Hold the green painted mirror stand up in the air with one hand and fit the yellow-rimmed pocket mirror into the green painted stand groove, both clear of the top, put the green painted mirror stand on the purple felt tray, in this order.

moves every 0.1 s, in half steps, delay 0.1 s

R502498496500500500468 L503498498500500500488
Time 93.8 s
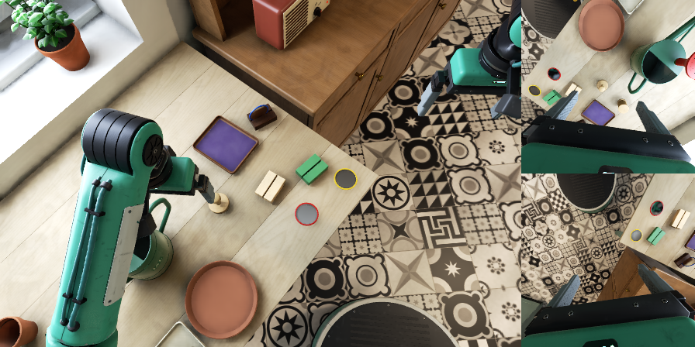C568 R572630325501600500400501509110e656586285 L448642294500600499400500509110e426626213

R501502497500504500500 L511502505497496499500
R495508496500512500500 L526510516493490497500
R489514498498522501500 L543518531491484497500
R484518498499528503500 L558526543485480496500
R482522498499532503500 L568530550482476495500e517438568
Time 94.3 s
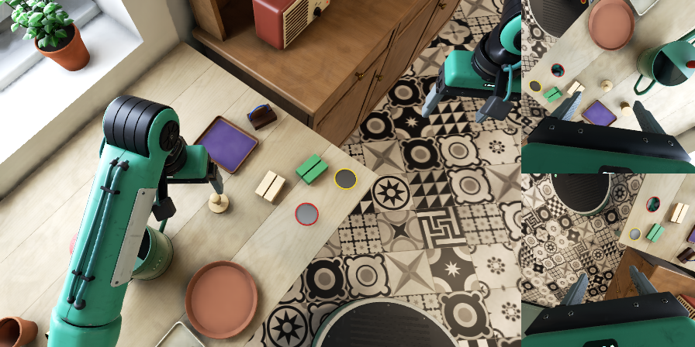C568 R569633324500600499403500524078e654587286 L456646301503600491400503498098e427620221

R482524495497536502500 L573530554481474494500e522426572
R479524495497536502500 L573528554483472492500e531422578
R479524495499536503500 L573532554481472494500e540422580
R479524495499536503500 L573532554481472494500e548428586
R479524495498536504500 L574532556481472494500e556438590
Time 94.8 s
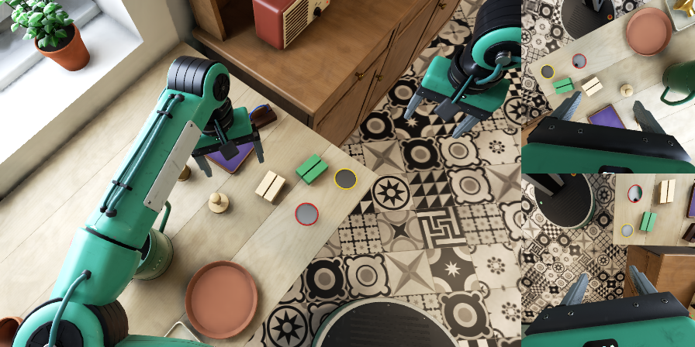C568 R563641324498600498416499555078e650589287 L475655316513596475404505472098e436599243

R481524496497536502500 L575532558483474492500e563452593
R481524496498536501500 L575532558483474492500
R479524497499536503500 L574532556483472492500
R478524496499536503500 L576534555483472492500
R479524495497536502500 L575540550483474492500
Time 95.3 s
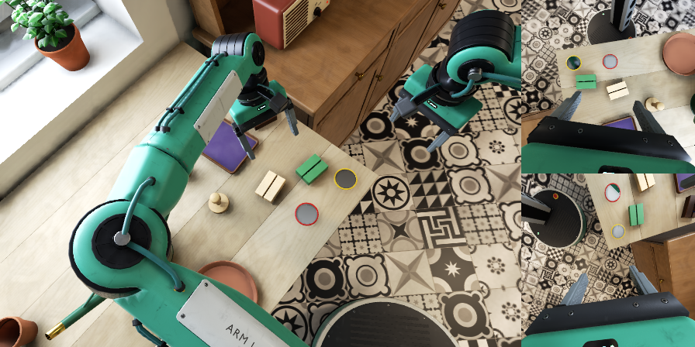C568 R557648324495600497440499580078e646592288 L495665332526589463415503447098e453593266

R481524496498536504500 L574548544484476494500
R482522498499534503500 L563556529487480495500
R483518497498530501500 L549560508492488496500e538518542
R487514495498524501500 L530554494e530502526
R491510494499518503500 L518540488502498499500e518502516
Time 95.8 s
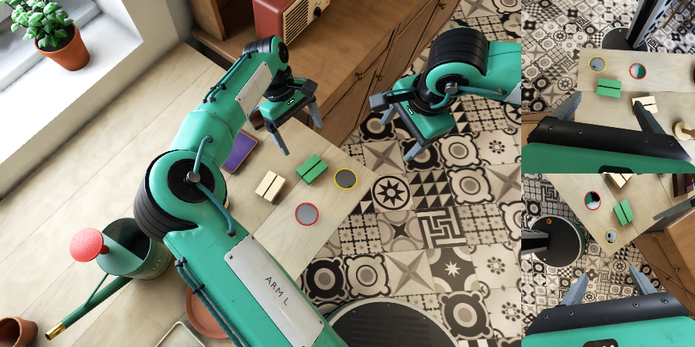C568 R552654323493600497466500594078e642594288 L509680339535584458424500436098e464597279

R497506495501510502500 L510522490e511504509
hold
R502498499500500500500 L502498496
hold
L501498497
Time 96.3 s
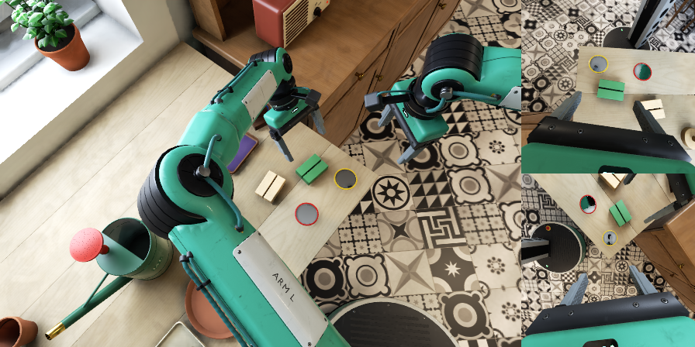C568 R551655323492600497471500596078e642594288 L510683338536584459424500435098e465597280

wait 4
R502498496
R504496495 L504494495
R504496495
hold
hold
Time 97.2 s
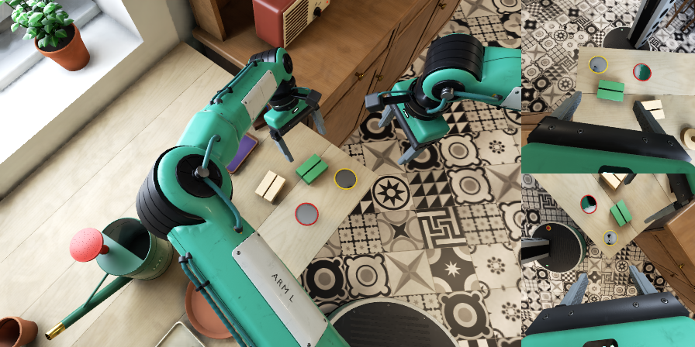C568 R551655323492600498470500596078e642594288 L510683338536584459424500435098e465596279

L502500499500500500488
L501512494
L500528490e513504513
L499542488e520500515
L503546486e525500519
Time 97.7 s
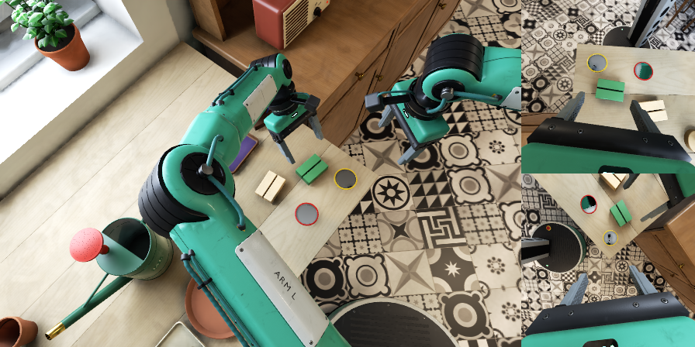C568 R551655323492600497470500596078e642594288 L510689336536584459424500435086e467596281

L505548482500498500500e527502523
L508546480e531496520
L511538480e528498520
L513528484e524502518
L510520486e522502514
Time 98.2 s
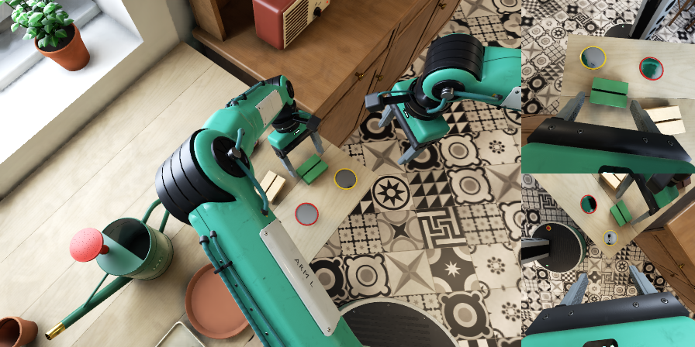C568 R551655323492600497470500596078e642594288 L512701332536584459425500434086e473595285

L508514490e518504512
L504504495
L502500496
hold
hold
L502498496500500500464
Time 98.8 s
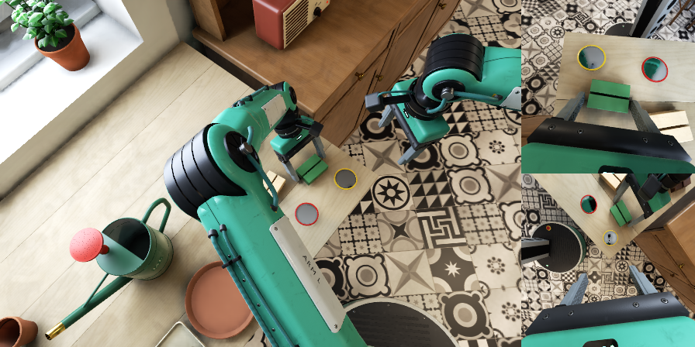C568 R551655323492600498471500596078e642594288 L513703331536584459424500434086e475594286

hold
hold
hold
hold
hold
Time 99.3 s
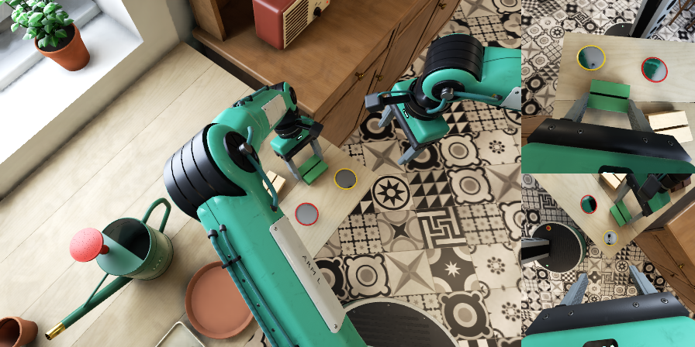C568 R551655323492600497470500596078e642594288 L513703331536584459424500434069e475594286

L502492499
L502482499e496500498
L502462496e482498488
L501440494500498500500e467496476
R495506496 L496426493499490498500e447500461
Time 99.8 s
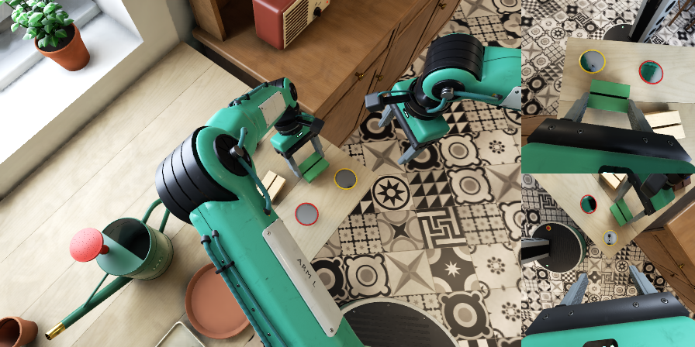C568 R551655323492600497470500596078e642594288 L513696331536584459425500434069e470592282

R481524496 L486418490498478494500e436498449
R465548495 L477430484497470492500e440492444
R453566495 L474450484496466491500e448496448
R452580497 L474466484496464491500
R452590497 L474472484496464491500
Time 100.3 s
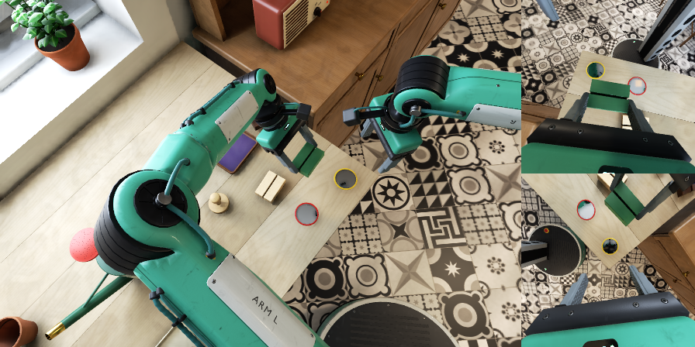C568 R541669322492600497470500596078e632602289 L507680328552580469446503416069e454590266

R462590497 L476472482496464491500
R476584497 L474472484496464491500e448522438
R491570497 L474472484496464491500e446534435
R498550497 L472472483496464491500e452530433
R502530499 L473472485496464491500e456534431
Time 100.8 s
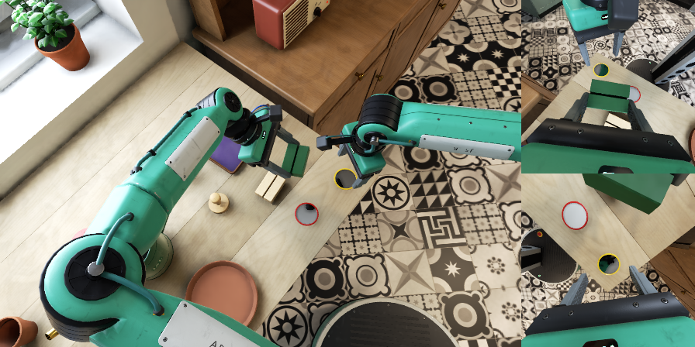C568 R535690322492600497470500595078e624615289 L499673324566574487478503403069e439596248

R503512498 L473472485496464491500e454554429
L473472485497466492500
L474476486497470492500
L482480488498476494500
L489486491498482497500
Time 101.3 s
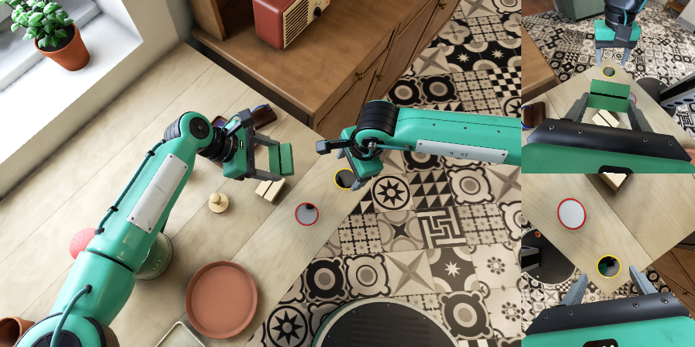C568 R535692322492600497470500595078e625616289 L492667321573568506508501400069e429609229

L493490493499488498500
hold
hold
hold
hold
hold
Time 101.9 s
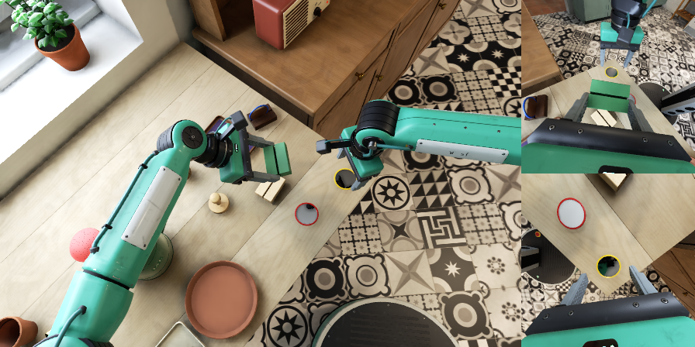C568 R535692322492600497470500596078e625616289 L491666320573568510513500401069e428612226

R502516496500500500497
R501534494
R501542494
R501540497
R502536499
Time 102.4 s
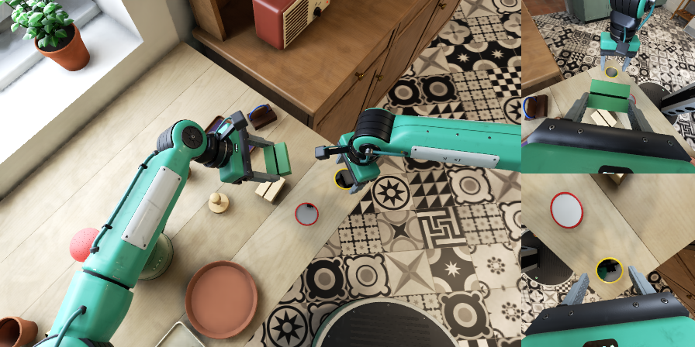C568 R535701322492600497470500595075e623621289 L491666320573568510513500401069e428612226

R503528498
R502518496
R501510497
R501508497
hold
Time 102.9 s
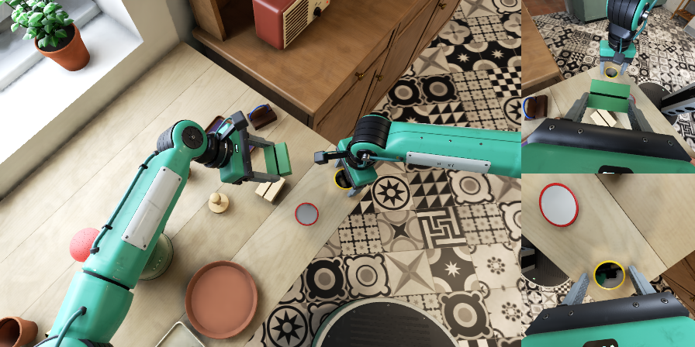C568 R535704322492600497470500596075e623624289 L491666320573568510513500401069e428612226

hold
hold
R501504497500500500465
R501502497
hold
R502500496
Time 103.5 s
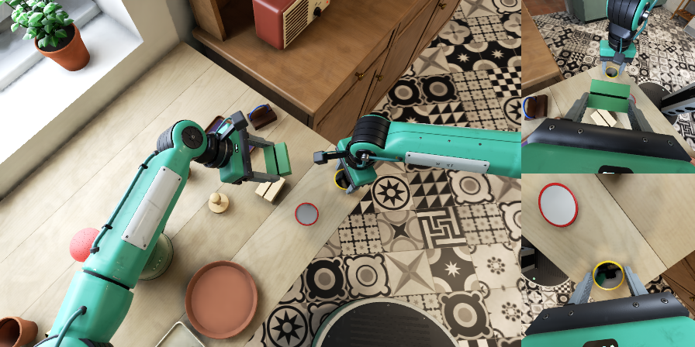C568 R535704322493600497470500596059e623623289 L491666320573568510513500401069e428612226

R502490496
R502476496
R501456497501500502500e502472499
R499442498501500504500
R493426497498502511500
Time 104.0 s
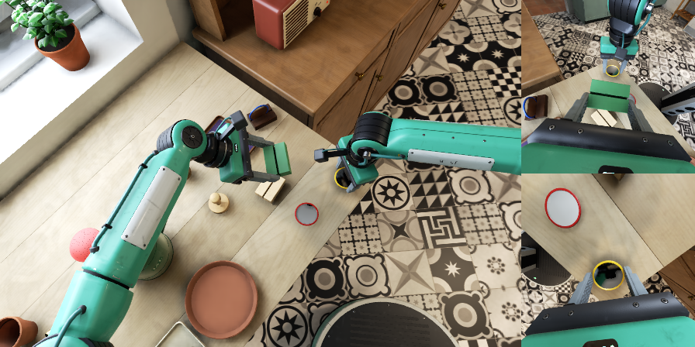C568 R534698321491600498470500595059e624618289 L491666321573568510513500401069e428612226

R485420496495502518500
R477428499494502526500
R469444497492504534500
R467454498491504537500
R467458498493504536500
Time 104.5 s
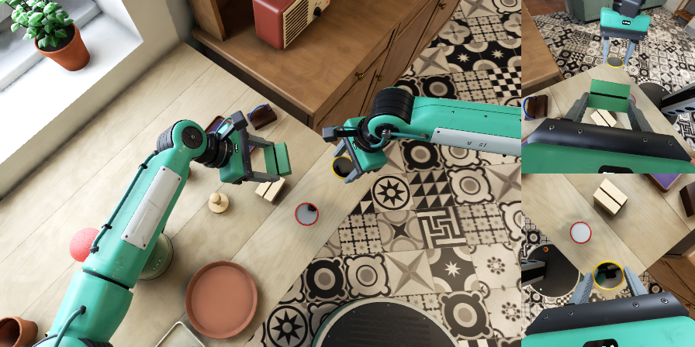C568 R528681321469595493473499596059e633616291 L491666320573568510513500401069e428612226

R469460497493504536500
R468460495493504539500
R467460498493504539500
R470458499491504537500
R469458497493504536500
